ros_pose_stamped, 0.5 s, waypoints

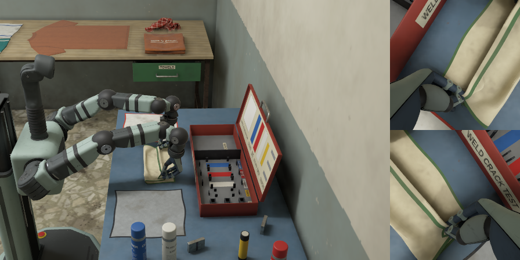R 549 -113 25, -71 1 -70, 70 14 -70, 0, tips 13 36 103, 19 44 106, 4 34 101, -10 38 103. L 534 95 25, -71 0 -71, -70 14 70, 0, tips 13 -39 103, 20 -46 107, 4 -39 104, -10 -38 102. Base. Camera 528 -1606 1132, 8 85 -52, 100 -8 3
right_pose: {position: {x: 0.5494, y: -0.1129, z: 0.0255}, orientation: {x: -0.607, y: -0.695, z: 0.250, w: 0.294}}
right_gripper: {position: 0.0000}
right_thumb: {thumb_x: 0.0126, thumb_y: 0.0362, thumb_z: 0.1033}
right_index: {index_x: 0.0188, index_y: 0.0440, index_z: 0.1061}
right_middle: {middle_x: 0.0038, middle_y: 0.0339, middle_z: 0.1013}
right_ring: {ring_x: -0.0104, ring_y: 0.0379, ring_z: 0.1025}
left_pose: {position: {x: 0.5337, y: 0.0952, z: 0.0253}, orientation: {x: 0.605, y: -0.699, z: -0.249, w: 0.290}}
left_gripper: {position: 0.0000}
left_thumb: {thumb_x: 0.0128, thumb_y: -0.0393, thumb_z: 0.1032}
left_index: {index_x: 0.0196, index_y: -0.0456, index_z: 0.1065}
left_middle: {middle_x: 0.0038, middle_y: -0.0395, middle_z: 0.1037}
left_ring: {ring_x: -0.0104, ring_y: -0.0379, ring_z: 0.1025}
base: {forward: 0.0000, left: 0.0000, turn_left: 0.000}

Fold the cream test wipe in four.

right_pose: {position: {x: 0.5497, y: -0.1123, z: 0.0252}, orientation: {x: -0.608, y: -0.695, z: 0.250, w: 0.293}}
right_thumb: {thumb_x: 0.0181, thumb_y: 0.0680, thumb_z: 0.0833}
right_index: {index_x: 0.0146, index_y: 0.0183, index_z: 0.0916}
right_middle: {middle_x: 0.0047, middle_y: 0.0312, middle_z: 0.0986}
right_ring: {ring_x: -0.0105, ring_y: 0.0380, ring_z: 0.1026}
left_pose: {position: {x: 0.5338, y: 0.0946, z: 0.0250}, orientation: {x: 0.605, y: -0.699, z: -0.249, w: 0.289}}
left_thumb: {thumb_x: 0.0181, thumb_y: -0.0705, thumb_z: 0.0825}
left_index: {index_x: 0.0147, index_y: -0.0199, index_z: 0.0930}
left_middle: {middle_x: 0.0044, middle_y: -0.0324, middle_z: 0.0996}
left_ring: {ring_x: -0.0104, ring_y: -0.0387, ring_z: 0.1024}
base: {forward: 0.0001, left: 0.0000, turn_left: 0.000}
